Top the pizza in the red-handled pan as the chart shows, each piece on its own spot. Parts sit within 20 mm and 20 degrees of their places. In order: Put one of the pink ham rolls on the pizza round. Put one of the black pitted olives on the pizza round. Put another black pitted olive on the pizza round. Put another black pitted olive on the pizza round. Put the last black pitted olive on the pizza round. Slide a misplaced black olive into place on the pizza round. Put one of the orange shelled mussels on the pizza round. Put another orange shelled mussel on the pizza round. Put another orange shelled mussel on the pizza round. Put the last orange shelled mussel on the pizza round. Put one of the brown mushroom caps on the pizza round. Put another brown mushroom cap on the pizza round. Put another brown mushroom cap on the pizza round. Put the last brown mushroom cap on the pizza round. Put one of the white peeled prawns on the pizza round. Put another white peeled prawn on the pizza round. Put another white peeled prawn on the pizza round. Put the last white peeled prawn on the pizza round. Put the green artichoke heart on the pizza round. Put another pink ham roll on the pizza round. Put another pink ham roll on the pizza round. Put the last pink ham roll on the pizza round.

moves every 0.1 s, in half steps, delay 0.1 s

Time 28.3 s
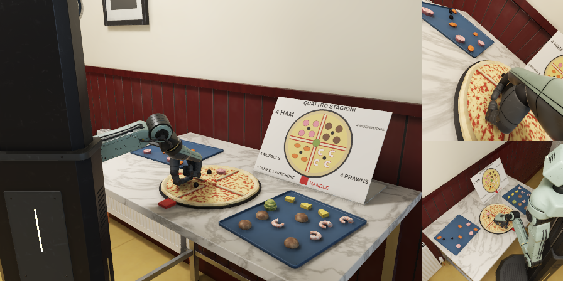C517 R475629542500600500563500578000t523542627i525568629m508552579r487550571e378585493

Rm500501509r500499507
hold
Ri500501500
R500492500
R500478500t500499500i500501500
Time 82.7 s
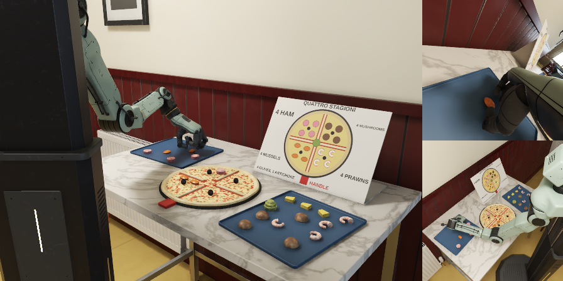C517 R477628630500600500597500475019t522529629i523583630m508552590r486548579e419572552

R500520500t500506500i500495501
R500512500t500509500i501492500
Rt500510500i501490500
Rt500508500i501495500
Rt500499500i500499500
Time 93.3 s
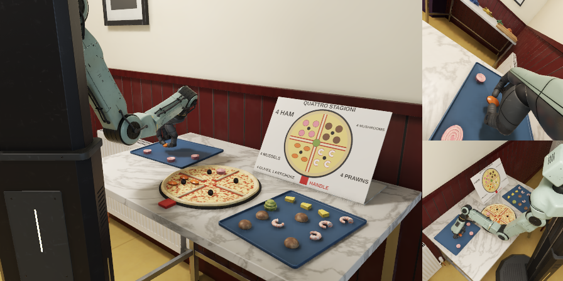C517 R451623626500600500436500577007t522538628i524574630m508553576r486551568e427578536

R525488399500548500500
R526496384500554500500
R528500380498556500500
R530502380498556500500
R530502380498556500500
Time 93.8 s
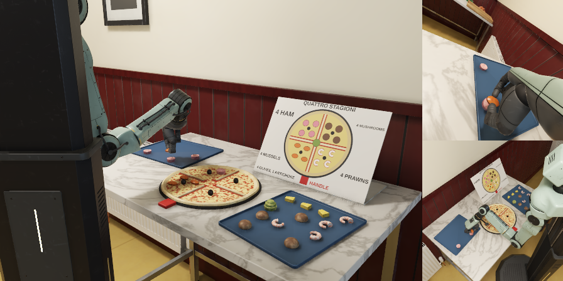C517 R458620599500600501477499597007t522538628i524574630m508553576r486551568e413587511

R528502380498556500500
R530502380498558500500
R530502380496558498500
R530502380496556498500
R530502382498556498500
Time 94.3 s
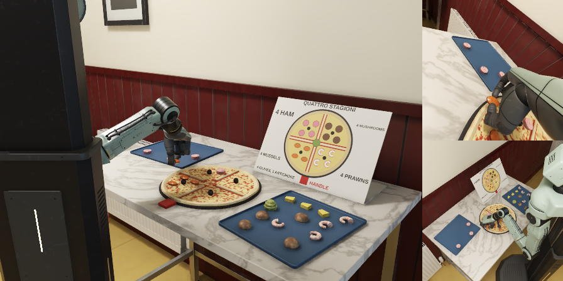C517 R466620566499600501530499595007t522538628i524574630m508553576r486551568e391587493

R528502384498556500500
R526502388496554500500
R523508409496544498500
R518518433496532498500
R510532461496518500500
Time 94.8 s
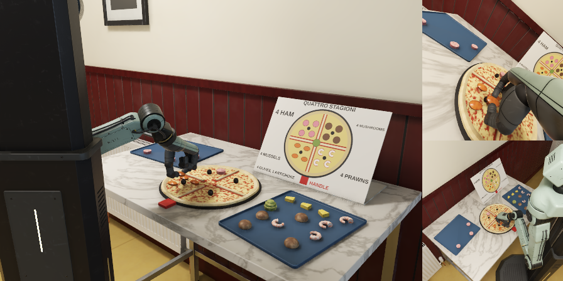C517 R473621536500600502572499569007t522538628i524574630m508553576r486551568e373583494

R505540484496508500500
R502534494
R500522498t501504499m500501499r500501500
R500512500t500501500i500499500m500501500
R500506500500500498500t500499500i500501500m500499500r500499500
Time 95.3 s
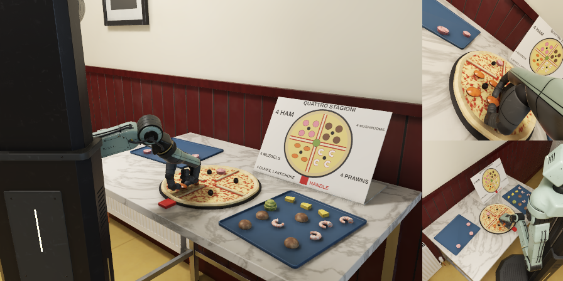C517 R475629531499600500578501563007t522538628i524574630m508554576r486551568e371583495

Rm500499501r500499500
Ri500501500
Rt500499500i500501500
Rt500496500i500503500
Rt500495500i499504499
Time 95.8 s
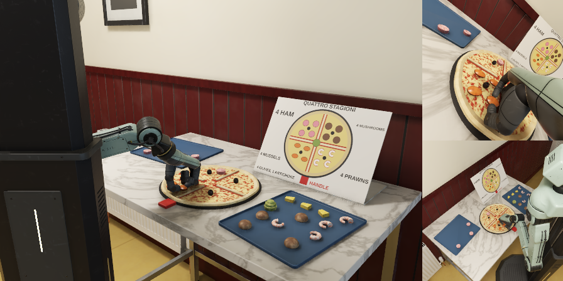C517 R475629531500600500578500563010t522536629i524576631m508553577r487550568e370582495

Rt500497500i499503500m500500502r500499502
R500496500m500499507r500499506
R500484500t500501500m500499509r500498507
R500472500t500498500i499504500m500499508r500499507
R504460496500502500500t500494501i499507500m500500506r500499506
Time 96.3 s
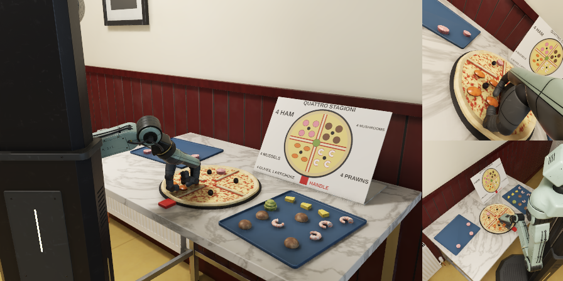C517 R475628531500600500578500563014t522532629i523580630m508552583r487549573e370582495

R509460487500506500500t500491501i499509500
R522474471500516500500r500500503
R539490450500526502500t500497499m500501501
R556498429500536502500
R569500412498544500500
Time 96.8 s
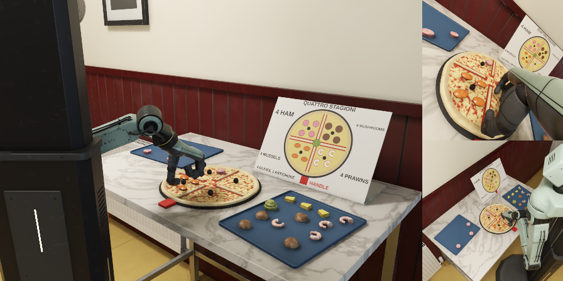C517 R481620522500600501586500550028t522524629i522589630m508552589r487548579e376584499

R575500404498548500500
R575500402498550500500
R575500402498550498500
R577500402498550498500
R577504402496550498500
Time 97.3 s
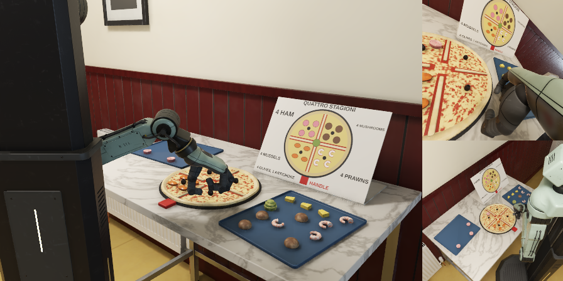C517 R499620499499600501599500511028t522524628i522589630m508553589r487548580e389587502

R573510406496548498500
R566518416498544500500
R553520433498536500500
R536516454496524498500
R521510475496514498500
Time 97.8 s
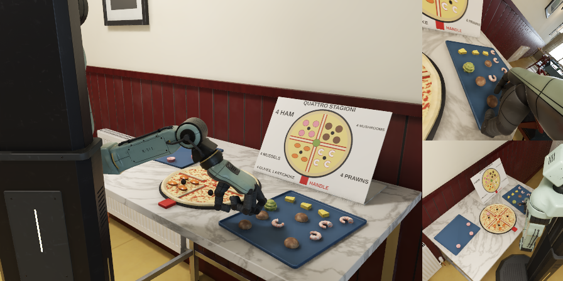C517 R518624475499600502595501470028t522524628i522589630m508553589r487548580e407588499

R507506490
hold
R500502500
hold
hold
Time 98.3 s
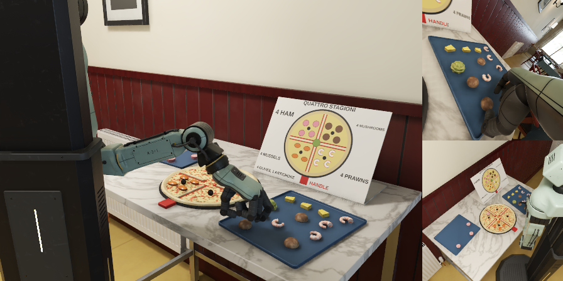C517 R521625471500600500593500464028t522524628i522589630m508553589r487548580e410588498

R500508504
R502518504
R502524502
R502524502t500502500i500498500
R500520502t500505500i500495500
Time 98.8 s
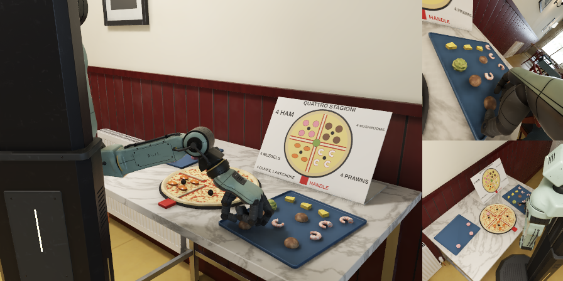C517 R521630472500600500593500464028t522524628i522589630m508553589r487548580e409588498

R500512500t500508500i501491500
Rt500510500i501490500
R498502500t501500500i500499500
Rt500501499i500499499m500500497r500500497
Rt501503498i501497498m500500496r500500496
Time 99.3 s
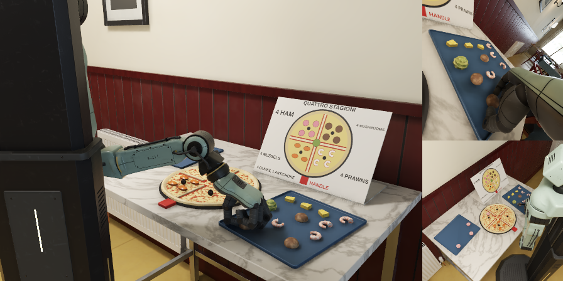C517 R521631472500600500593500464018t522530629i523582631m508553589r487548580e409588498

R500500500
R500492500t501505499i501494499m500500496r500500496
R500482500t500505499m500500496
R500472500r500500497
R500468500t500506499i501494498m500500496r500501497
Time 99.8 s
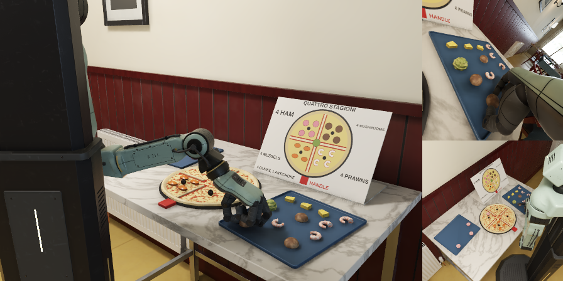C517 R521629472500600500593500464016t522531628i523581630m508553583r487548574e409588498

R500472500m500500496r500501497
R500480500r500501497
Rm500500497r500501497
hold
R502498500m500501498r500501498
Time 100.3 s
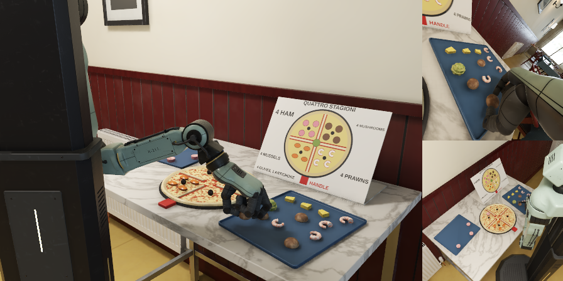C517 R521624472500600500593500464016t522531629i523580630m508553578r487550569e410587498

hold
R500500500
hold
R498498508500502500500
R497492520500504500500
R492488544500508500500
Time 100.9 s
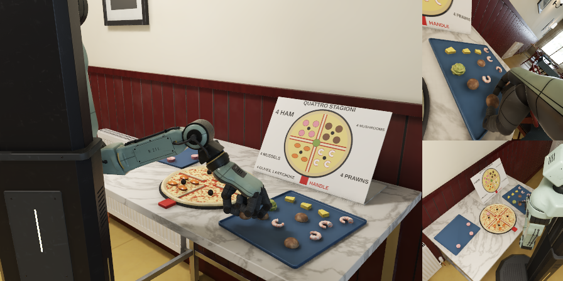C517 R521623473500600500593500463017t522531629i523580630m508554576r487551568e410588498

R488484573500514500500
R485486595500516500500
R484494605500518500500
R484498607502520500500
R484500607502520502500
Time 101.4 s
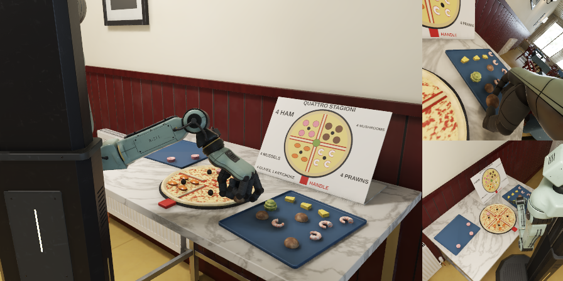C517 R518620493501600499588499452017t522531629i523580630m508554576r487551568e406588500

R486500607502518502500
R486500611502518502500
R482500615502520502500
R482506613502520502500
R486512605500518502500
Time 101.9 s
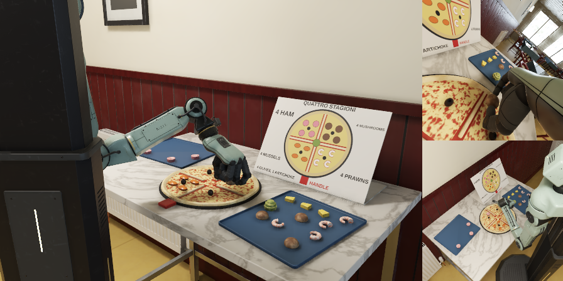C517 R513620523501600500577499436017t522531629i523580630m508554576r487551568e412587504

R488522583500514502500
R493534554502510502500
R495536528
R499528510502502502500
R500516502t500503499i500497500r500501500
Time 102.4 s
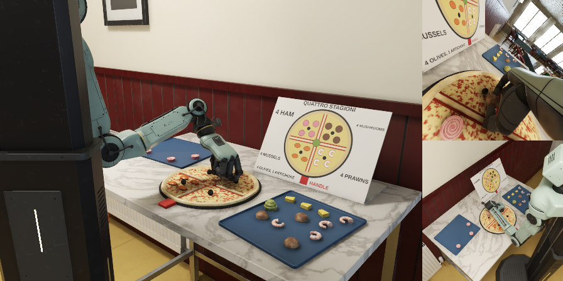C517 R510627543501600499568499427016t522531629i523580630m508554576r487551568e418586512

R500508500t501500500i500499500r500500499
Rt500499500i500501500r500499500
Rr500499500
Rt500498500i500501499
Rt500498500
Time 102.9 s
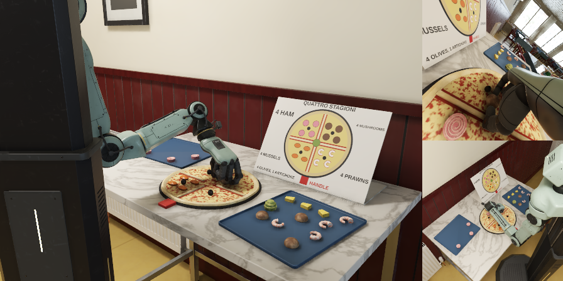C517 R510629543500600500568500427018t522531629i523582631m508554576r487550567e418586512

Rt500494501i500504500
Ri500504500
Rt500494500
Ri500501500
hold
